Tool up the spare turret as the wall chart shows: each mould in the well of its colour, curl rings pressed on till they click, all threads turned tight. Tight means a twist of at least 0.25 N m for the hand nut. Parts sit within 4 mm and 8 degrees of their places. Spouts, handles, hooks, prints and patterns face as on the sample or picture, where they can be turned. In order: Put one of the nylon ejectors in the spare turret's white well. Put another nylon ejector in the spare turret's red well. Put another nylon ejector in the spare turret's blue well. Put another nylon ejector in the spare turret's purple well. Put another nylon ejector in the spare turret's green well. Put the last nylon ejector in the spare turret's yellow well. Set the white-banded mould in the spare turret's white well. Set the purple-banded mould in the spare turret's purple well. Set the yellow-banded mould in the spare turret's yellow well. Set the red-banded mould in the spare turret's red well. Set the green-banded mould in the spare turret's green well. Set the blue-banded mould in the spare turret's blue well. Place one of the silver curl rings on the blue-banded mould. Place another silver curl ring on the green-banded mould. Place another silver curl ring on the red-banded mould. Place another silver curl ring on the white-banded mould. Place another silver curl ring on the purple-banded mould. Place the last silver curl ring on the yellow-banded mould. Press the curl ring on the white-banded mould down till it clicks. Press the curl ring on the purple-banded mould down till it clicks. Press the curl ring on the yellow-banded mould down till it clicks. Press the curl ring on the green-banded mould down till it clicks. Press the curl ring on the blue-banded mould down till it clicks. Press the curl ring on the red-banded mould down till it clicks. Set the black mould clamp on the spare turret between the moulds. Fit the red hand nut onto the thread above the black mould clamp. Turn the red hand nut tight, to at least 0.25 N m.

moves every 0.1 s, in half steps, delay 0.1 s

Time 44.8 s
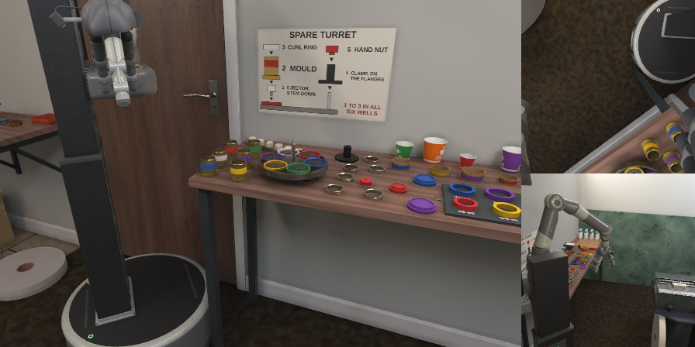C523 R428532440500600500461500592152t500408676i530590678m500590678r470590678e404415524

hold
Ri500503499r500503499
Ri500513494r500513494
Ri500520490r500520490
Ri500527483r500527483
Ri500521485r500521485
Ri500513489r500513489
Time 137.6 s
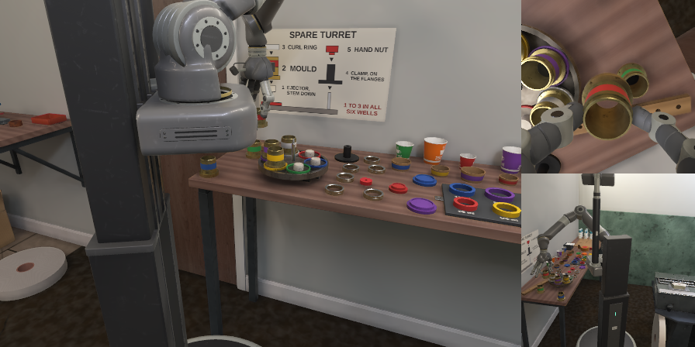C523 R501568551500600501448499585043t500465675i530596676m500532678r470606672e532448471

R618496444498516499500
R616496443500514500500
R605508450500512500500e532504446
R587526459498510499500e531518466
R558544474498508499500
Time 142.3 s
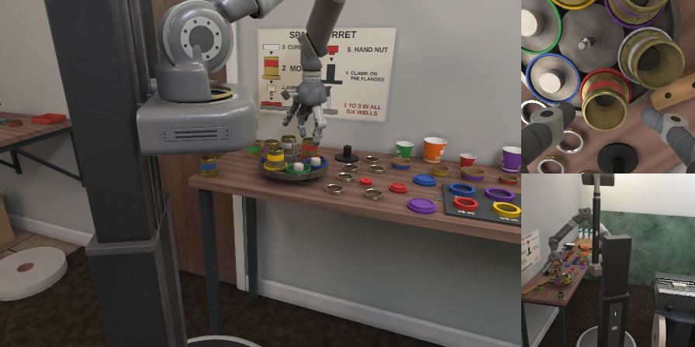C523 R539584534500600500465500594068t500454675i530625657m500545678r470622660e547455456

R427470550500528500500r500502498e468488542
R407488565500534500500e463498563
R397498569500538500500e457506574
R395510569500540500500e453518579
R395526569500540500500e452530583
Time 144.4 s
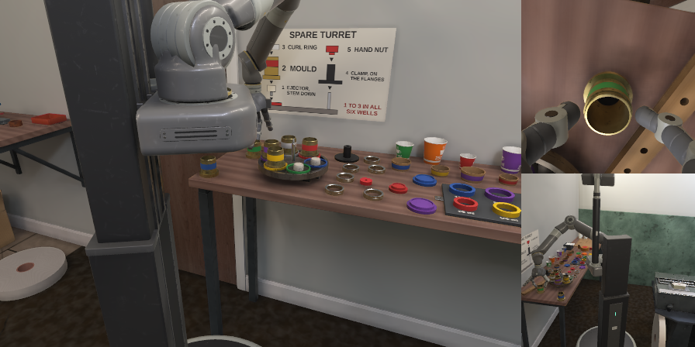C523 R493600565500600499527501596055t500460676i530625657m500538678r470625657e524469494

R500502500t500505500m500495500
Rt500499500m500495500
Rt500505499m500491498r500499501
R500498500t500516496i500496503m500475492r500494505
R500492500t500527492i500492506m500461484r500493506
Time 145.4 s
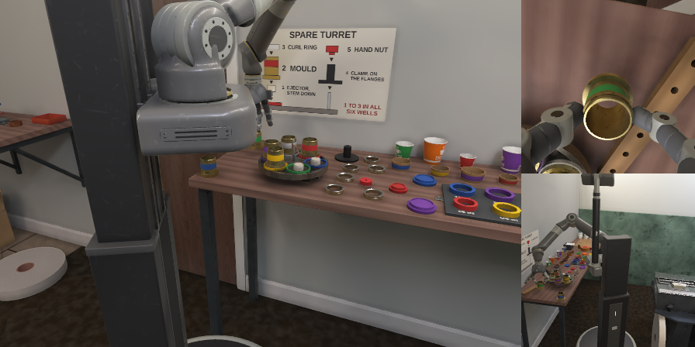C523 R494589564500600501528499596045t500465675i530612667m500533678r470612667e525464490

R548396419500526500500i500492505r500492505
R557404399499532502500i500493504r500492505
R561420388497536501500i500493504r500492505e510420387
R564442387497536501500
R564468387497536501500
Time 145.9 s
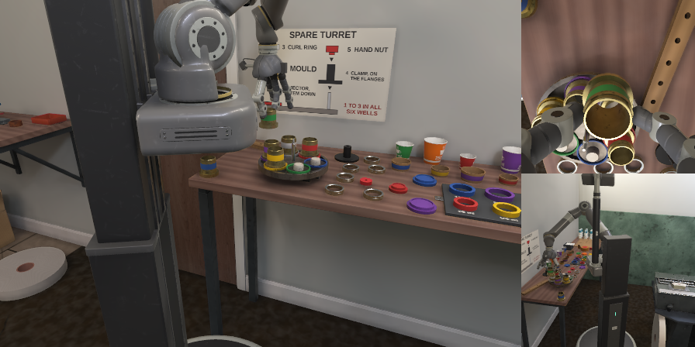C523 R508565539500600501553499585045t500465675i530601674m500533678r470600674e528440464

R563488389497538501500i500497501
R563504389497538501500
R561518394498534499500
R549540411498528499500i500497501e510496461
R535560436498522499500e527516490
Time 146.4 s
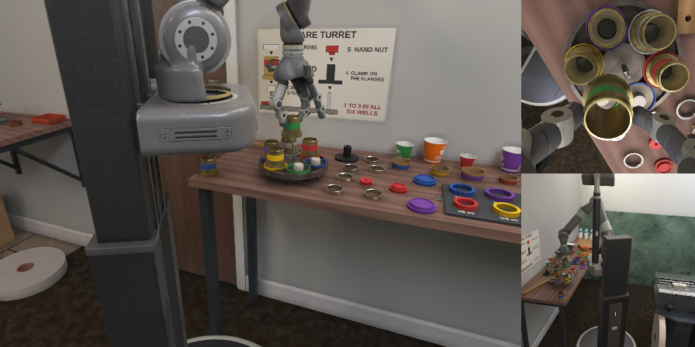C523 R526566509500600501578499562045t500465675i530597675m500533678r470598676e525427440

R521568465497512501500e529526519
R507562487500504500500e527530533
R499540496e516524527
R499518497e505512517
R500502500
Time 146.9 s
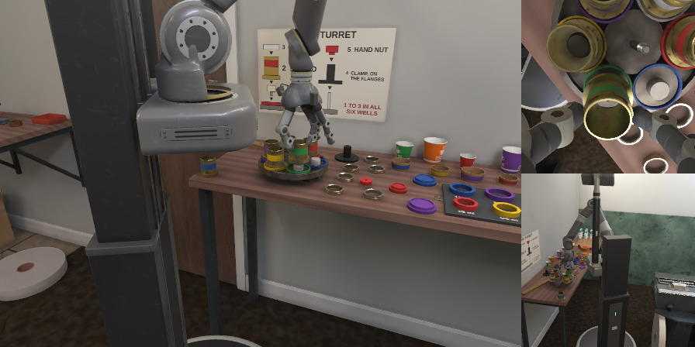C523 R529583502500600500583500555045t500465675i530595676m500533678r470598676e533433443

hold
hold
hold
hold
R498502499
R496510499
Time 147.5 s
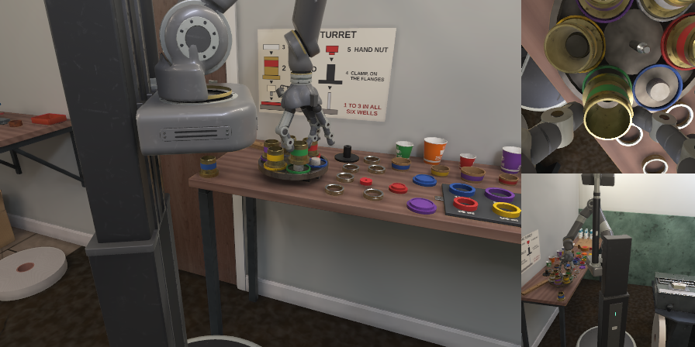C523 R529583503500600500583500556045t500465675i530595676m500533678r470598676e533434444

R498518499
R498520499
R500516500
R498508499
R500502500
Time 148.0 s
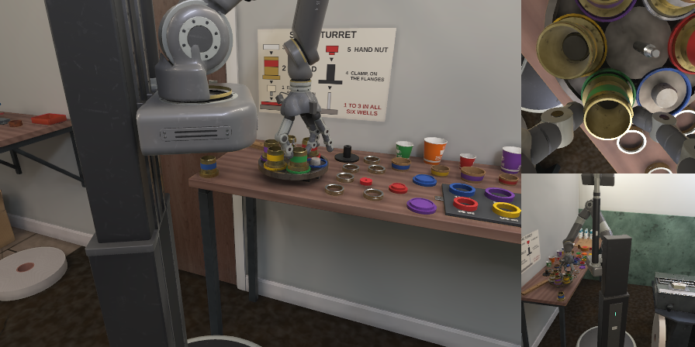C523 R529589503500600500583500556045t500465675i530595676m500533678r470598676e535437448

hold
R500496500
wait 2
R498498499t500515496m500476493
Rt500501500m500499500
R499494497t500498500m500501500
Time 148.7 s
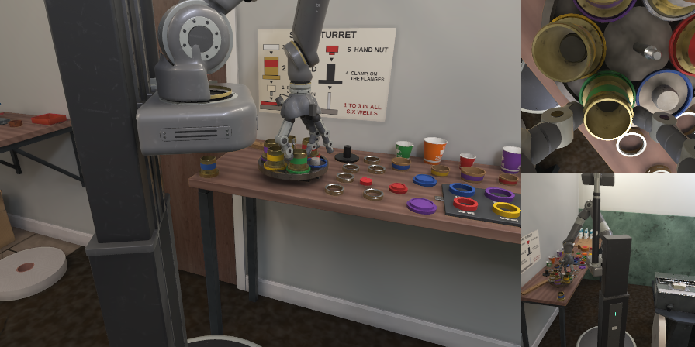C523 R529590503500600500583500556046t500464676i530595676m500533678r470598676e535437449

Rt500497500m500502500
R500496500t500497500m500502500
Rt500495500i500508496m500505500r500508496
Rt500497500i500517491m500504499r500515491
Ri500517490r500514491
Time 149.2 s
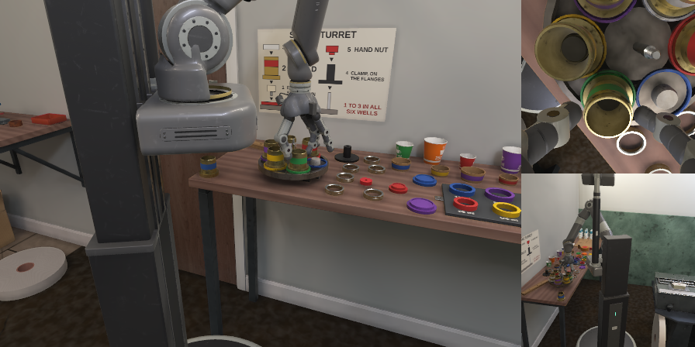C523 R529589503500600500583500556056t500460676i530599674m500539679r470603673e535437448

R501498498t500496500i500516489m500503499r500511492
R500490500t500493500i500514490m500506500r500511491
R496476501t500494500m500505500r500511491
R481452506500504500500i500506495
R460436511500510500500
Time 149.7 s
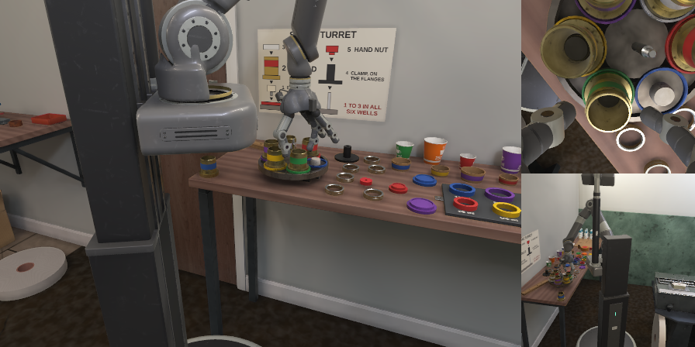C523 R528585503500600500583500555068t500454676i530623659m500545678r470622659e534435447

R428442519500518500500
R397462527499524502500i500504496r500501499e450474522
R382484532499526502500e453486543
R376498532499526502500e453494555
R373504534499528502500e452502564
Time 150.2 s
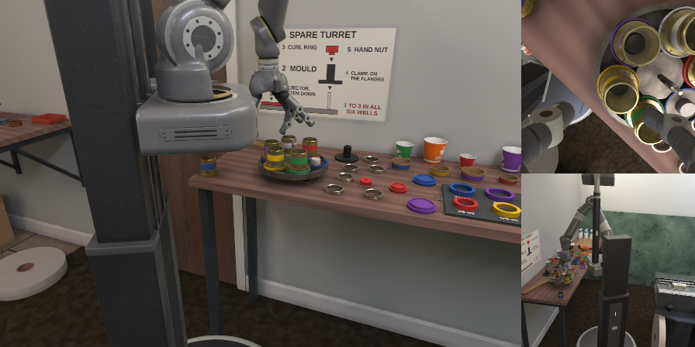C523 R504574509500600500593499537069t500453676i530622660m500545678r470624657e520426449

R376510532500528500500e455510567
R387528530500524500500e465522575
R400544526501522503500e467532582
R406554526501522503500e457536585
R407562524501522503500e446542587
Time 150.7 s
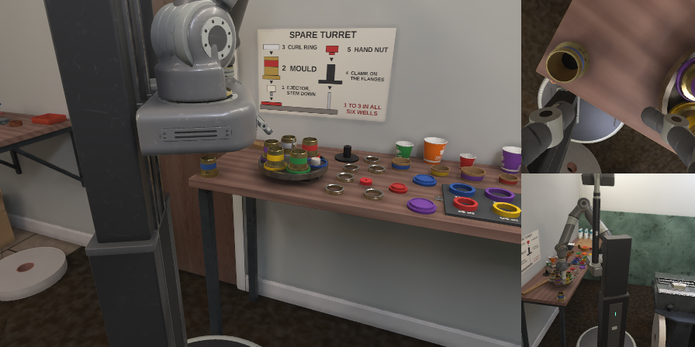C523 R472582518501600500599500514069t500453676i530622660m500545678r470625657e508431470

R421556519502518501500e449540573
R454536511502510501500e466526543
R481516506502504501500
R496504501
hold
